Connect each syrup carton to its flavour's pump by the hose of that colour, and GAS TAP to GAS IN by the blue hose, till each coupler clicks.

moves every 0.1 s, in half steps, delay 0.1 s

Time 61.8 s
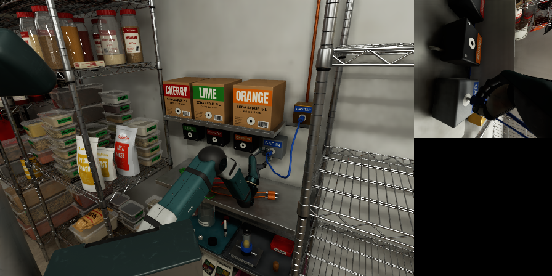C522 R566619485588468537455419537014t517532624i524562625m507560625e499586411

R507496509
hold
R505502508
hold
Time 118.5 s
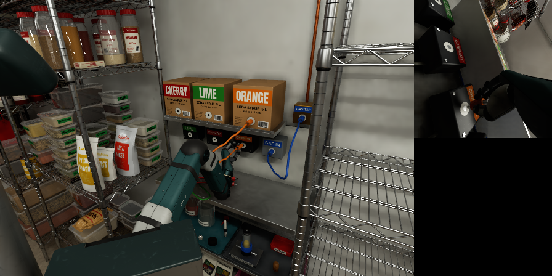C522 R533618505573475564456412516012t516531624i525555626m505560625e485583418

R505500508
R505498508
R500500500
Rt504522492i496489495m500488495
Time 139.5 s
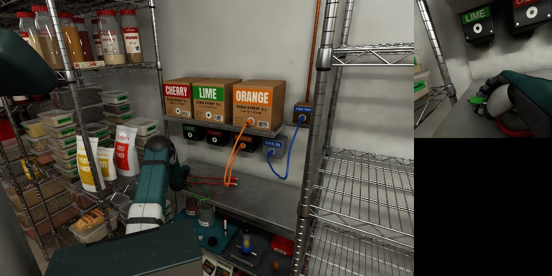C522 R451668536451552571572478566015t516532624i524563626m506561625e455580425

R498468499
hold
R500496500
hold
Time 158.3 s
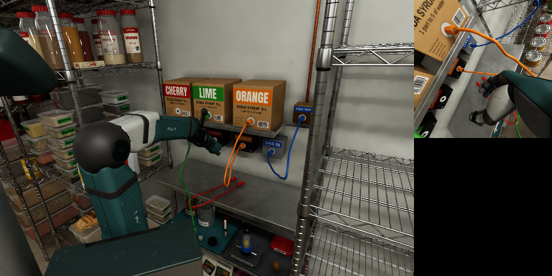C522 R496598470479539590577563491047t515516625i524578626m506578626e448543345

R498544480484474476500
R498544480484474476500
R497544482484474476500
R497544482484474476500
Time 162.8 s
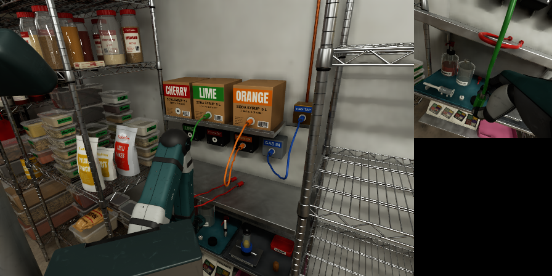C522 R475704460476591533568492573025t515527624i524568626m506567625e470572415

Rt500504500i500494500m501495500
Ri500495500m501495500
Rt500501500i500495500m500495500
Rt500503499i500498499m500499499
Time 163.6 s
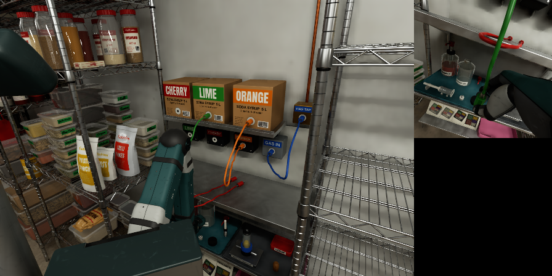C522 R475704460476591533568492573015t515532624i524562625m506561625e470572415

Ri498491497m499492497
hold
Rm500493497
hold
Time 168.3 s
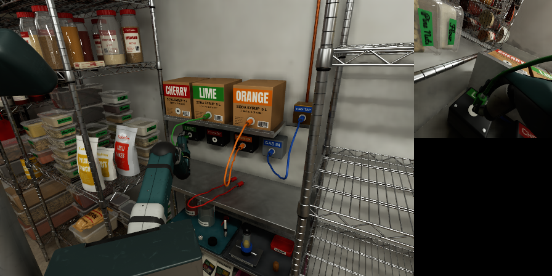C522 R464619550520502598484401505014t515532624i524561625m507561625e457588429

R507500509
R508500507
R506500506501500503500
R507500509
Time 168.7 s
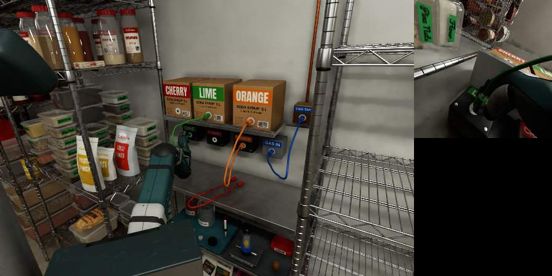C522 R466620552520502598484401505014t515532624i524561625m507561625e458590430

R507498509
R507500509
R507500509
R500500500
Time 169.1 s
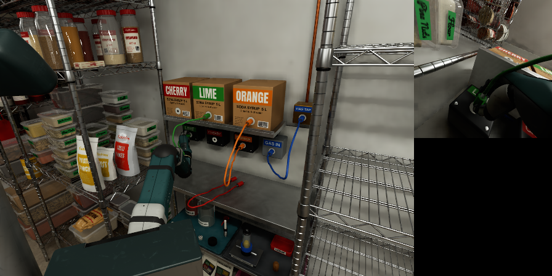C522 R466619553520501598485401504014t515532624i524561625m507561625e458591431

R499500497
hold
hold
hold
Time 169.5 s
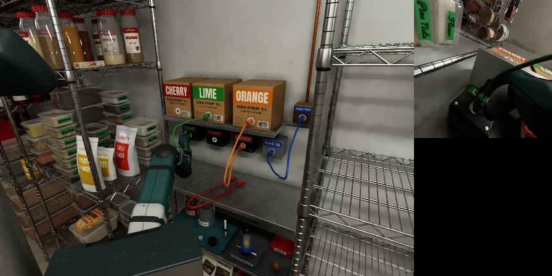C522 R466619553520501598485401504014t516532624i524561625m507561625e458591430

hold
R502502504t503523492i497488496m499489495
R503502506t504530487i497484494m499486492
R506504510t504531487m499485493
R509504512502500501500i497483494
R510506515m499484493
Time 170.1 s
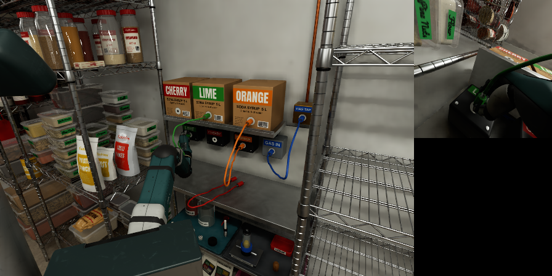C522 R467619554520501598485401504013t516533624i524561625m507561625e458593431

R509504517t504531486m498484492
R509504517499500502500
R510502518
R512502519
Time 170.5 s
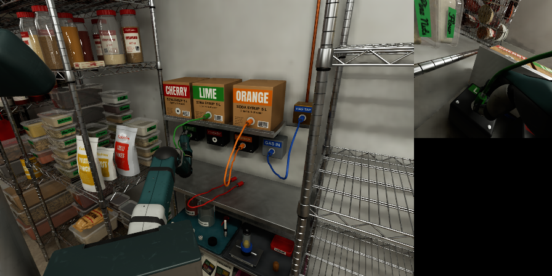C522 R467619555519500598486401503013t516533624i523562625m505560625e458594432

R516500521
hold
hold
hold
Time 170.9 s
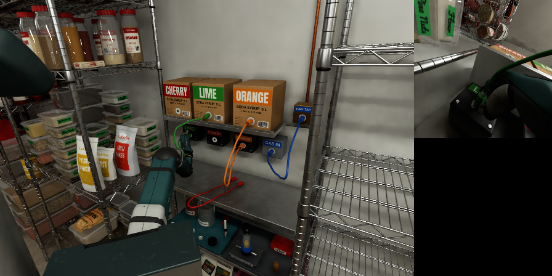C522 R467620556520501598486401503012t518534623i523562626m504560624e459595432

R502500504t501526489i498484494m501487494
R493502491498500499500t500519493i499489496m501491496
R493500491499500497500t500507498i499496499m501497499
R494500494t501499500i499501500m499500499
R495500497t501497500i499503500m499503499
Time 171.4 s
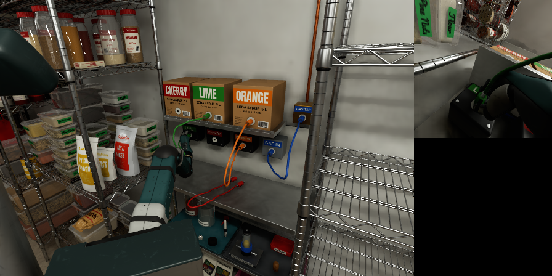C522 R467620555520501598485401504014t517533624i524563626m505561625e458593431

Rt501497500i500503500
Ri500502500
R498498496m500501500
R490498482497500498500t500499500
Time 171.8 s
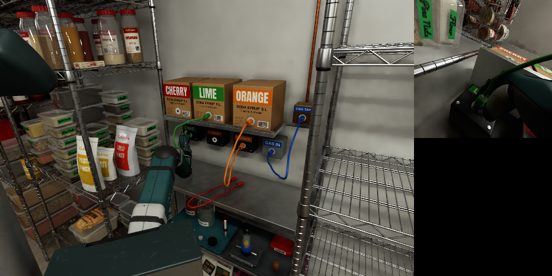C522 R466620554520501598485401504020t517530624i523566626m504564624e458593431

R478498466496500495500t498499501i500498500m503502501
R476498462t498503500i500496499m502500501
R481500473498500496500t498499501i501499500m502502501
R490500485t499500500m501500500
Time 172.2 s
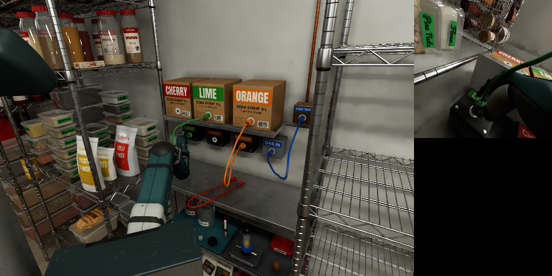C522 R463620549520502598483402506021t516529624i523564626m506565625e456587429

R497500494
Rm500499500
Rt500505500i500494500m500495500
hold
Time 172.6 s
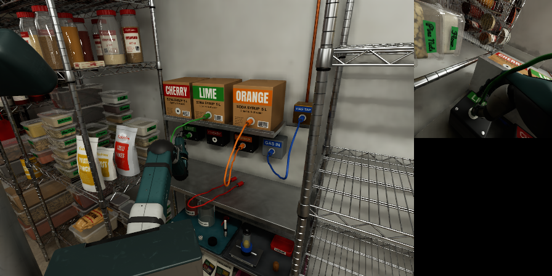C522 R461620547520503598482402507021t515529624i524565626m507565625e456586428

Rt500505500i500493499m500495500
Rt500505500i500493499m500495500
Rt500504500i500494500m500495500
Rt500505500m500495500
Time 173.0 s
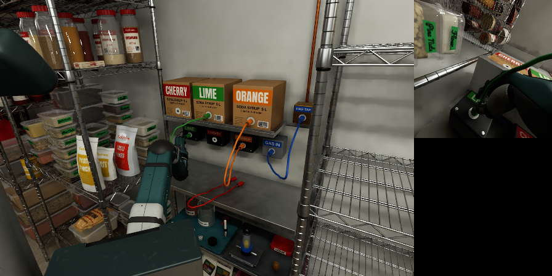C522 R462620547520503598482402507008t515535624i524557625m507559625e456586428

Rt500505500i499495500m500495500
Rt500504499i499497499m500498499
Rt500511496i498494498m499493497
Rt501519493i498491497m499489495
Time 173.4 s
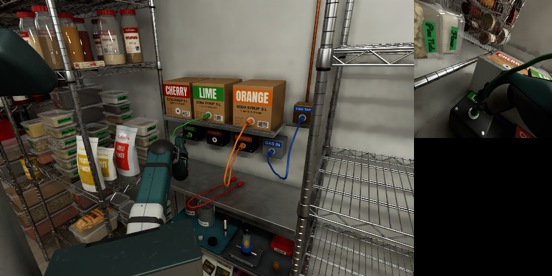C522 R461620547520503598482402507001t516537625i524551626m507557626e456586428

Rt502520492i498491497m499488495
R504500505
R506500510502500501500
R508500514
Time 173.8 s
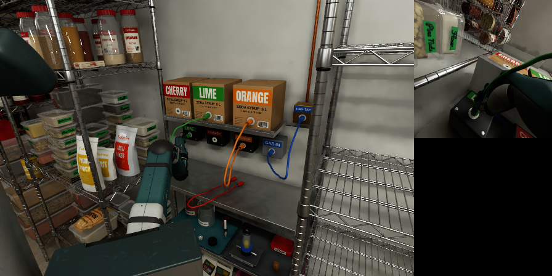C522 R462620547520503598482402507000t516539624i523548625m507556626e456586428

R510502518
R510504518
R512504519
R513504522501500503500
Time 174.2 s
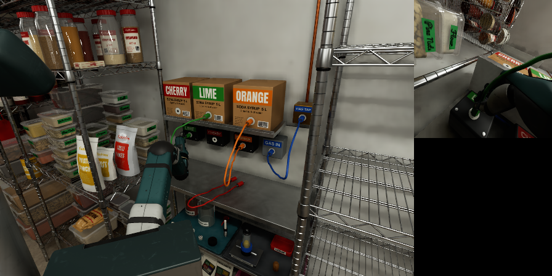C522 R462619548520502598482402506000t516539624i523548625m507556626e456587429

R513504522
R511502521
R513502522
hold
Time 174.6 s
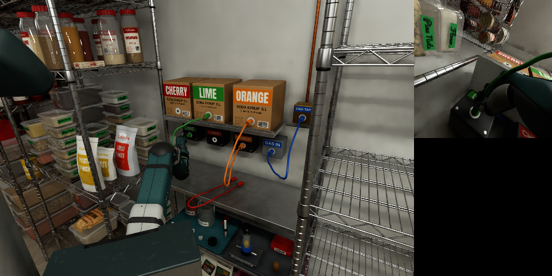C522 R462620549519502598483402505000t517538624i523547624m507556626e456588429

R513504522
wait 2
R503502506500500500500t500517493i499497498m499492496
R497502494t499505497i501508501m499501498
R496500495t498490500i501516502m500511500
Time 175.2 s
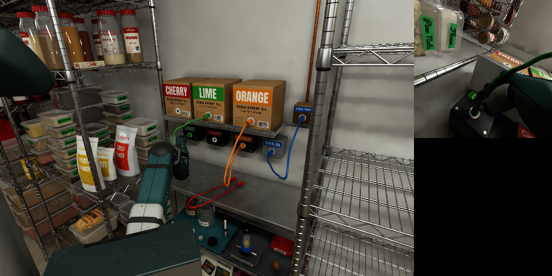C522 R462620549519501598483402505000t517539624i523547624m507556625e456588429

R498500496t498485500i501520501m500513500
Rt498483501i500518501m500513501
R499500495t499490500i500510499m499506500
R513496470t500497500i500504500
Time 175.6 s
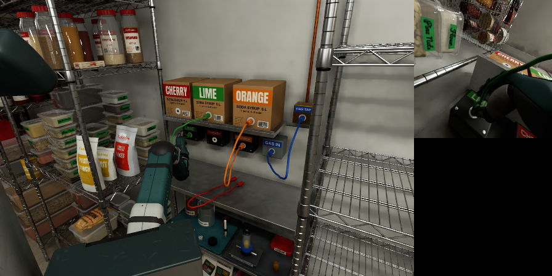C522 R462620548519502598483402505031t515524624i524570626m507570625e456587429

R527494442497504501500
R522510432485504502500
R505532440471500506500t500497500i500503500m500503500
R494544448464498506500
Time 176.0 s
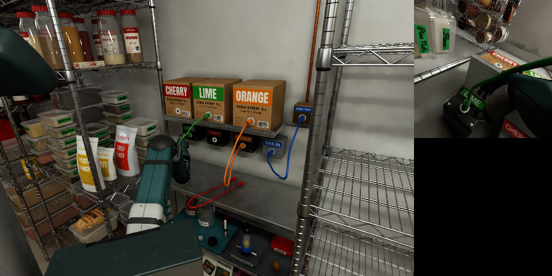C522 R465621537521508597485402512032t515523624i524570625m506570625e457580424

R492546451461498507500
R488546453461498507500
R485548454461498507500
R485548454461498507500
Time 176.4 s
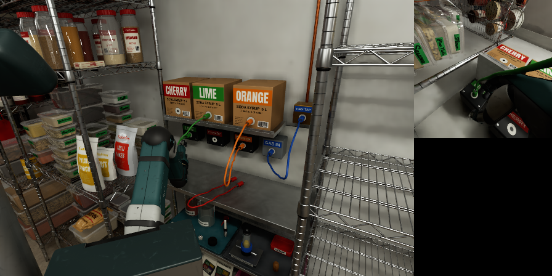C522 R463632527518535592489408537037t515521624i524573625m506573625e456569416

R488546453461498507500
R489542447460498504500
R491536441460500502500
R493530433460500497500
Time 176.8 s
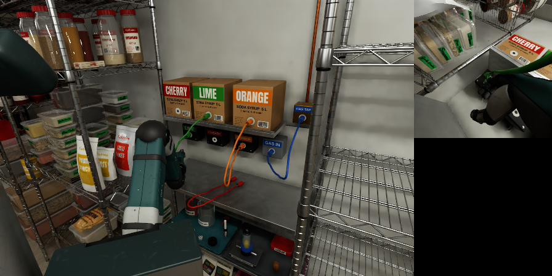C522 R461642516515559579492421561038t515520624i524573625m506573625e455562408

R494528427459498494500
R495526425460498493500
R500524426462498494500
R513522427465498489500
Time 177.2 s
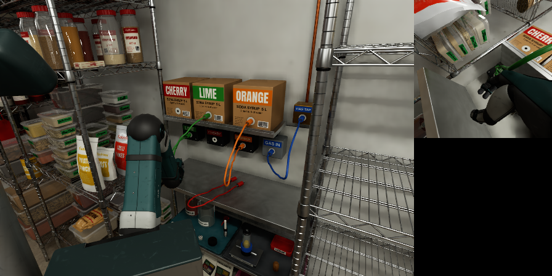C522 R460649501517578560488441580038t515520624i524573625m506573625e454553396

R528518428472498481500
R554510432483500474500
R577506436490502466500
R590502439495502462500
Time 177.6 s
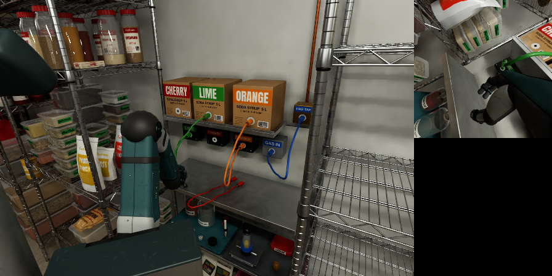C522 R468652486529583547481457588038t515520624i524573625m506573625e455548385

R592502443493502461500
R596502452492504463500
R596502471493506465500
R594504514495506474500
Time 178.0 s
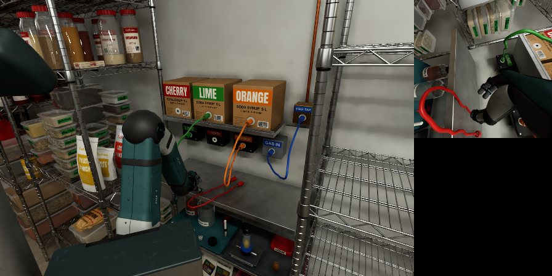C522 R486652475551575542472468591038t515520624i524573625m506573625e458547380

R588506555495506481500
R584506578496504486500
R582504581497504489500
R582504581497504489500
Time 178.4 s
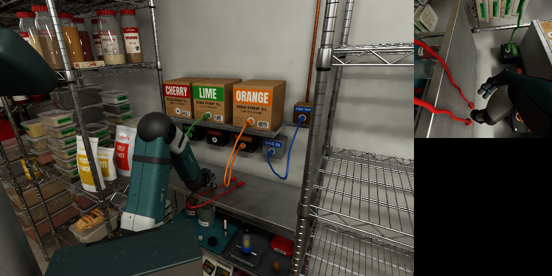C522 R504653485561569538471475592038t515520624i524573625m506573625e464550388

R579504582496502486500
R578504581498502487500
R573506576497502489500
R561514566498502492500
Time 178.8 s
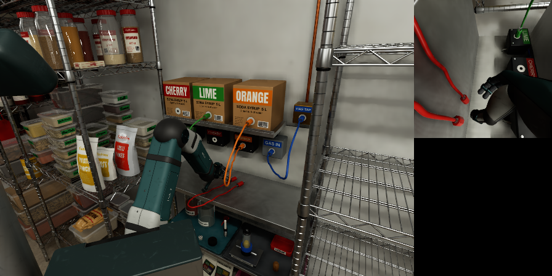C522 R522654503568565534471481594038t515520624i524573625m506573625e473560402

R543522553
R521518531
R507506511501500498500
hold
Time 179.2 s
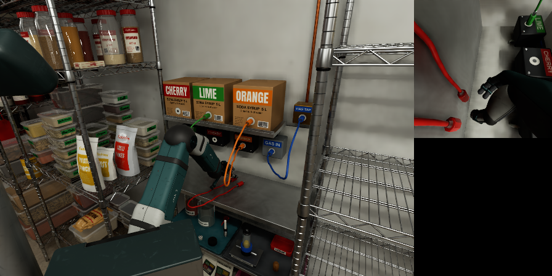C522 R528658510570563534471482594038t515520624i524573625m506573625e476566407

hold
R493528508t500501500i499499500
R487552511500498500500t500504500i500496500m500496500
R488558509t501505500i500498500m500498500
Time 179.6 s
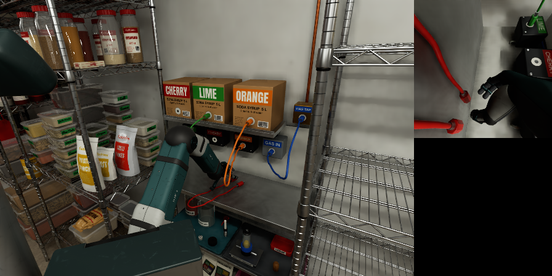C522 R527661511569563534471482594037t515521624i524573625m506573625e476567408

R492546505t500503500i500497500m500497500
R496526502t500506499i499497499m500497499
Rt500499500i500499500m501500500
R500504500500500500500m501500500
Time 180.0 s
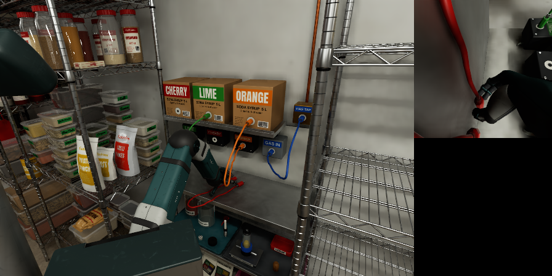C522 R526668512569563535470482594028t513526624i524569625m506569625e477572413

Rt502501501i500497501m500497501
Rt502504500i500498500m500497500
R498504499500500500500t503512498i499494499m499494498
R500504500t503519495i499490497m499491497
Rt502512497i500493498m500494498
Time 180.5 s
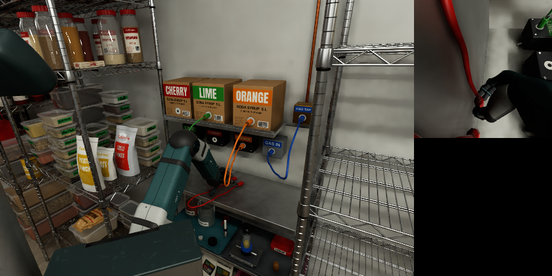C522 R526668512569563535470481593019t514532623i523566625m506566625e477572413

Ri500494499m500492498
Rt501510497i500493498m500492497
Rt501511496
Rt500513496i499492498m500490497
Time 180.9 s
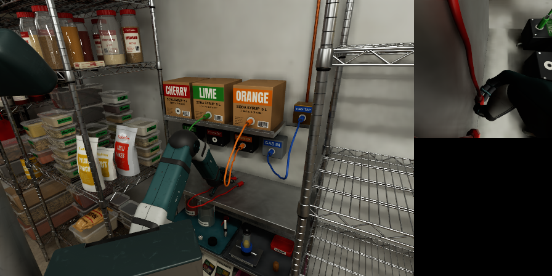C522 R526668512569563535470481593016t515533623i523565625m506565625e477572413

R501502498
R501496498
R501486498
R500472500t500511497i500495499m499492497
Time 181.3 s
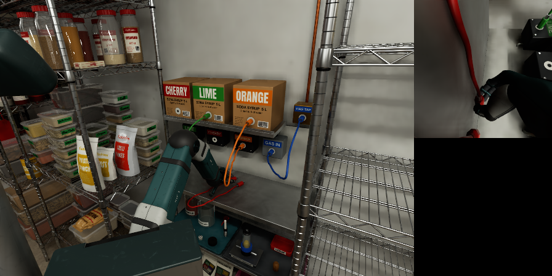C522 R526668512569563535470481593016t515533623i523563625m507565625e477572413

R500464500t500508497i500497499m499494497
R500474500
Rt500509498
Ri500496499m500494498
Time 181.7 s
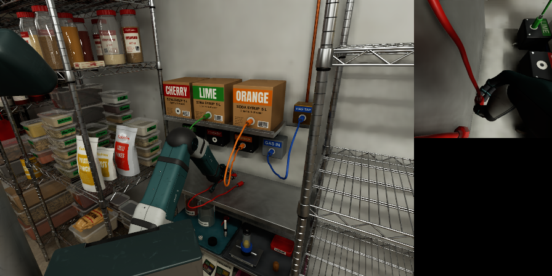C522 R526662512569563535470481593016t515532623i524563625m506564625e476569410

hold
hold
R475494471501498498500t500511497i499495499m500492498
R450486443499494497500t500512496m500492497
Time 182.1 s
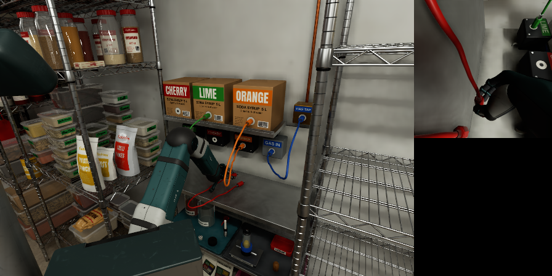C522 R526662512569563535469481593016t515532624i524563625m506564625e476568409

R435474422499494497500
R433470416498494496500t500514495i499494498m500491496
R435464413498494496500t500516495i499492498m500490496
R440452413497494498500t500518494m499489496
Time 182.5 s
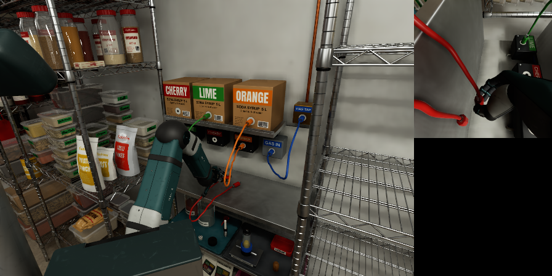C522 R514658498569562538465482592016t515533624i524563625m506564625e470559401

R449434421496494500500
R457420428493496500500t501518494
R464412432493496500500i498492497m500488495
R468406437493498500500
